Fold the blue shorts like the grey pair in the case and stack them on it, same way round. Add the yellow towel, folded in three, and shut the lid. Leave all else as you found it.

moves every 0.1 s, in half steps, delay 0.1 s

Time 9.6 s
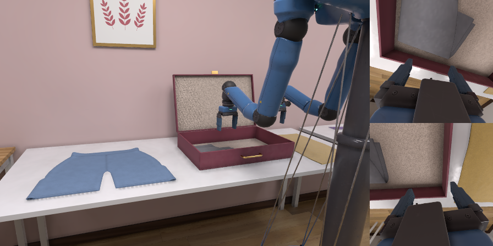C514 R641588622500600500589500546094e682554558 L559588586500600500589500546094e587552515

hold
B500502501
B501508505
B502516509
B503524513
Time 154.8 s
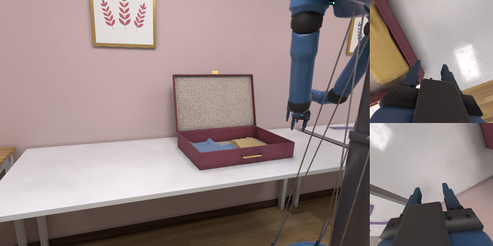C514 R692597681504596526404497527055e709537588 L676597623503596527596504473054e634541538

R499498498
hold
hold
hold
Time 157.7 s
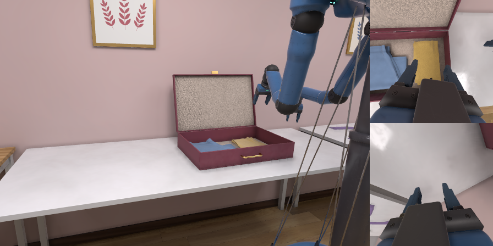C514 R692597681504596527404497527055e709537588 L616557637494587549599501512068e619542537

L436448536504492501500
L437448538503494501500
L435448538503494501503
L435448540504492501500
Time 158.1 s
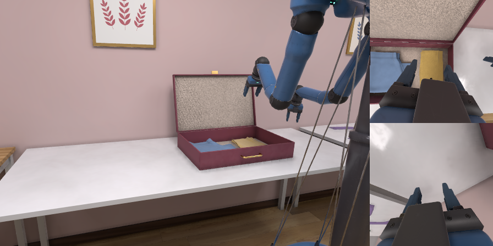C514 R692597681504596527404497527055e709537588 L602545645491586551598500518071e614538548

L437446544504492501500
L437446546503494503500
L435446547503494503500
L434444549504494501500
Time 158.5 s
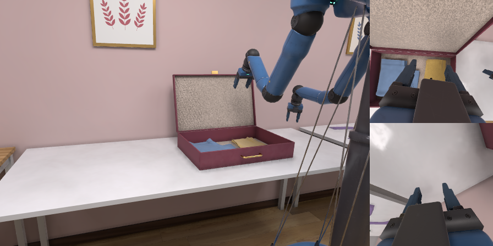C514 R692597681504596527404497527055e709537588 L588534655487584552597500523074e608531560

L435444551504494501503
L435444553503492501500
L438444554503492501504
L444446552504494501500
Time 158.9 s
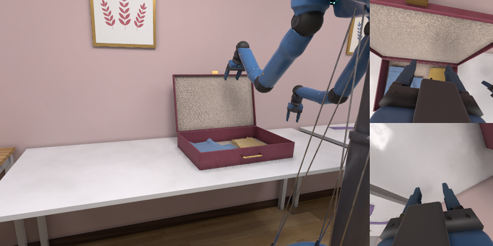C514 R692597681504596527404497527055e709537588 L573522666484583553596500528074e600520573

L449452549504496501500
L454456545503496501500
L461460540503496501500
L467466534503496501500
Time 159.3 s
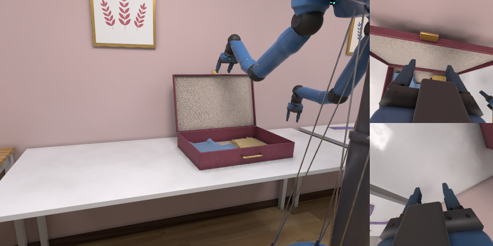C514 R692597681504596527404497527055e709537588 L561511677482582554595500532078e594506582

L472472530503496501500
L478478524
L483482518503498501503
L489488512
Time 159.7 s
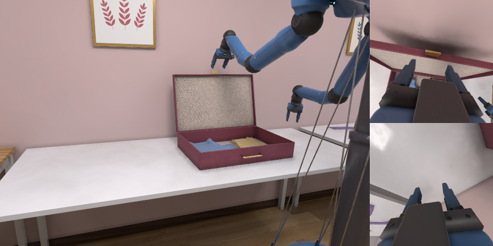C514 R692597681504596526404497527055e709537588 L555505684480581554594500534078e590496587

L494492506
L497494503
hold
hold
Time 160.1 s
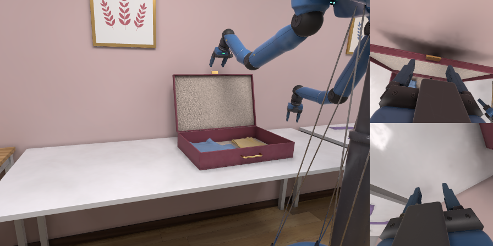C514 R692597681504596526404497527055e709537588 L553503686479581555594500535081e589493588

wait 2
L501502502500500500497
L501506504500500500495
L501510508
L502514512
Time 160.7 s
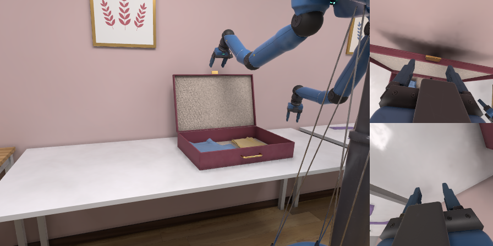C514 R692597681504596526404497527055e709537588 L553504687479581555594500535080e589493588

L501518515500500500497
L501520515500500500494
L498520513
L496518514502502499500
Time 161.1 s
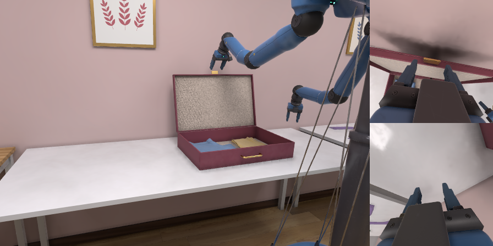C514 R692597681504596526404497527055e709537588 L553508690479581555594500535070e590492589

L496518514
L496520514500500500496
L496518514
L497516511
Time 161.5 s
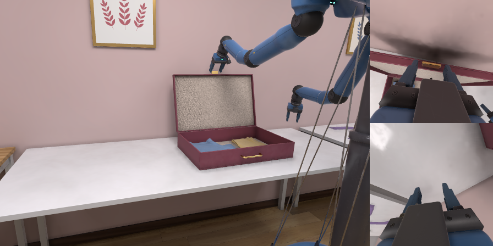C514 R692597681504596527404497527055e709537588 L552513694480581555594500534066e589490590

L498512507
L497506505
L499502503
hold
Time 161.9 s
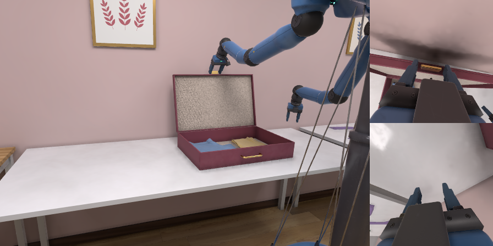C514 R692597681504596526404497527055e709537588 L551515696480581555594500534066e589488590

hold
L499500498500500500494
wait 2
L500500500500500500494
hold
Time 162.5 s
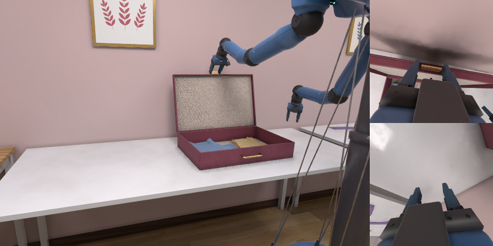C514 R692597681504596526404497527055e709537588 L551515695480581555594500534060e589488590

L500500500500500500494
hold
L500500500500500500494
hold
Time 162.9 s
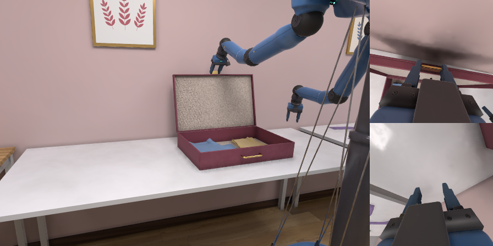C514 R692597681504596526404497527055e709537588 L551515696480581555594500534050e589488590

hold
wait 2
L501498497
L502498493
L504496488
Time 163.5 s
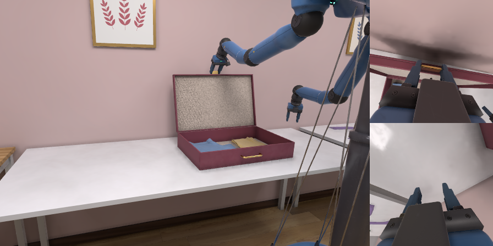C514 R692597681504596526404497527055e709537588 L551515695480581555594500534050e589489590

L508494480499500498500
L510492473499500498500
L513490468
L515490461
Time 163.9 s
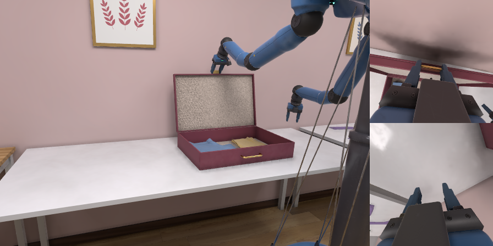C514 R692597681504596526404497527055e709537588 L553514691480580556594500534050e590494588

L515490457
L518490452
L520492447499498498500
L522492444
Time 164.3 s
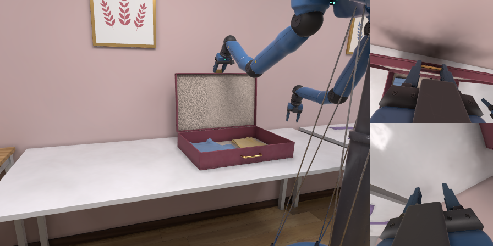C514 R692597681504596526404497527055e709537588 L556512682480580556594500534050e592503584

L522494444
L522496444
L522498444
L522500444499498498500
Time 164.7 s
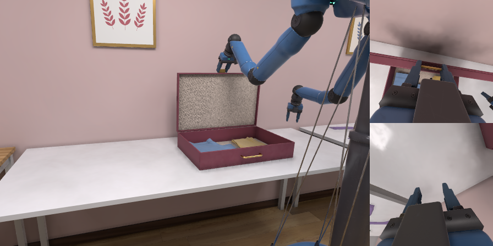C514 R692597681504596526404497527055e709537588 L561511669480580557594500534050e594512577

L522502446
L522504444
L522506446
L522508446
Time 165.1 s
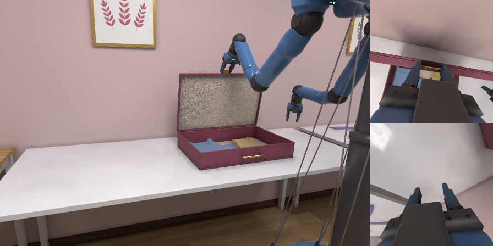C514 R692597681504596526404497527055e709537588 L565512657480579557594500534050e596520571

L522510446
L522512446
L522514446
L523516448
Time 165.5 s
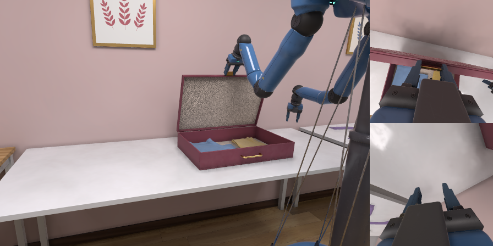C514 R692597681504596526404497527055e709537588 L569514645479580557594500534050e599527563

L523516448500500500500
L524518450
L524520450
L524522450
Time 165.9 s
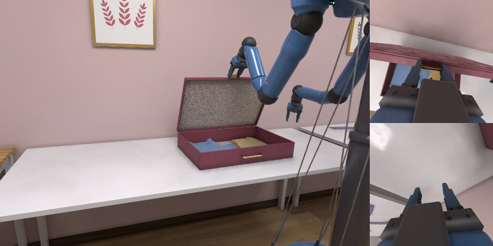C514 R692597681504596526404497527055e709537588 L573518633479579558594500534050e602534554

L522522453
L520522460
L520520464500500500500
L517520469
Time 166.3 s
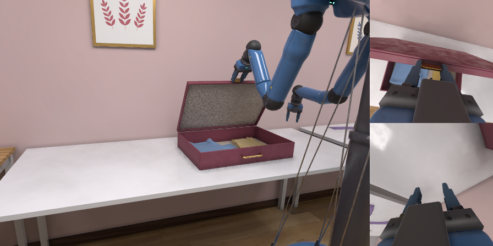C514 R692597681504596526404497527055e709537588 L577523623479579558594500534050e606539544

L517516473
L515514480
L512510485
L510506492
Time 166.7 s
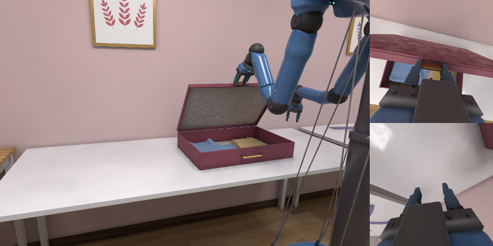C514 R692597681504596527404497527055e709537588 L579527617479579558594500534050e609542536

L509504497
hold
L507500502
hold
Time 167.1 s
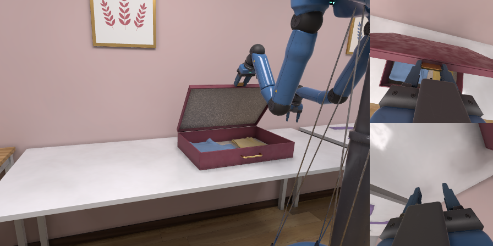C514 R692597681504596527404497527055e709537588 L579528616479579558594500534050e610543534

hold
L506498504498500501500
L507498502
L508502497498500501500
L510506492
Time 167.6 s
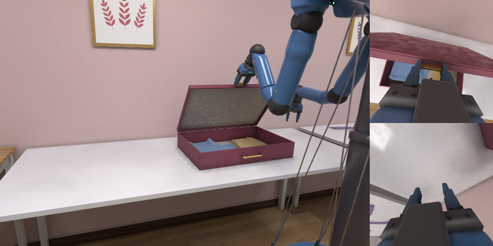C514 R692597681504596527404497527055e709537588 L580528616479579558594499534050e610543534

L510510486
L513514481
L514516479
L513520477
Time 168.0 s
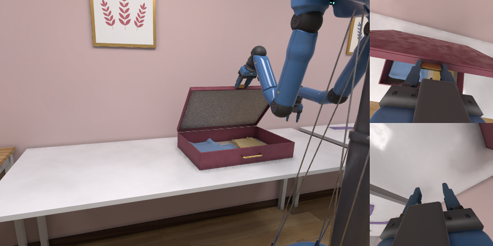C514 R692597681504596526404497527055e709537588 L581531612479579557594499535050e611544529

L516524472
L517528467
L517530467501500502500
L516532465503500501500
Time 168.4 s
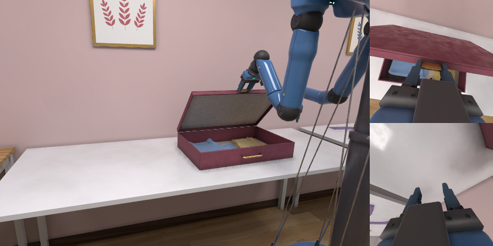C514 R692597681504596526404497527055e709537588 L583537605479579557594500534050e615546519

L518536465503500501500
L516538465503500501500
L517538467503500501500
L515538470503498501500
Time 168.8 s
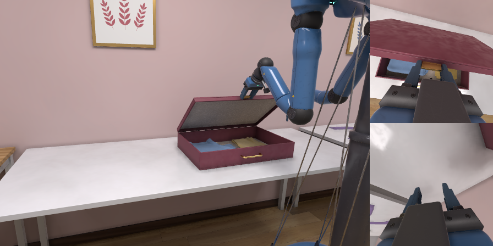C514 R692597681504596526404497527055e709537588 L586545597479578559594500534050e621546503

L515540470503498501500
L515540470
L516542472503500501500
L514542472
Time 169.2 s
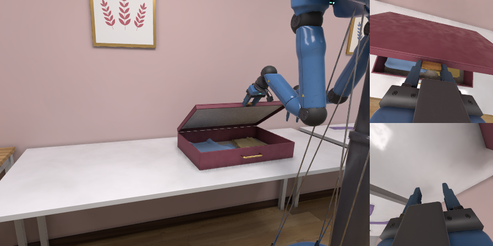C514 R692597681504596526404497527055e709537588 L588554590478577560594500534050e626543489

L514544472503498501500
L513544475503498501500
L513546477503498501500
L513546477503498501500
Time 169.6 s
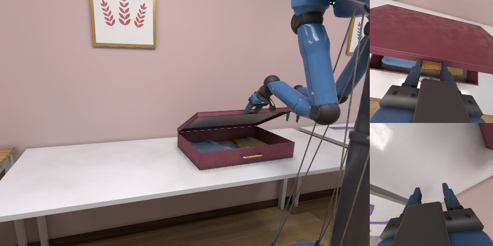C514 R692597681504596527404497527055e709537588 L591564585478575562594500534050e631539477

L511548477503500501500
L512548479503500501500
L511548482503498501500
L511548482504498501500
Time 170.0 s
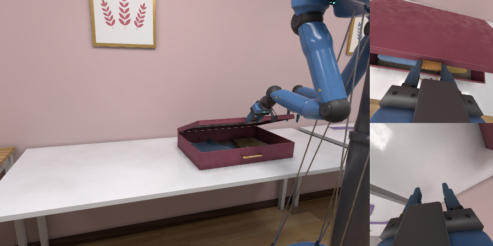C514 R692597681504596527404497527055e709537588 L592575580477573564594500534050e634534468

L510550484505498503500
L510550484
L508546487504500501500
L507546489504500501500
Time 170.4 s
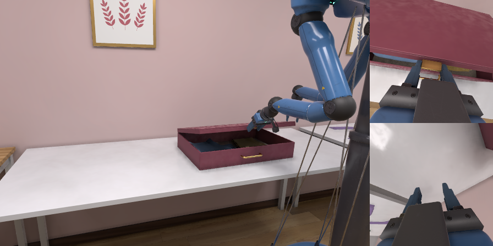C514 R692597681504596527404497527055e709537588 L593586577476571567594500534050e635531464

L508542491503498501500
L506538492503498501500
L506532494
L504526494
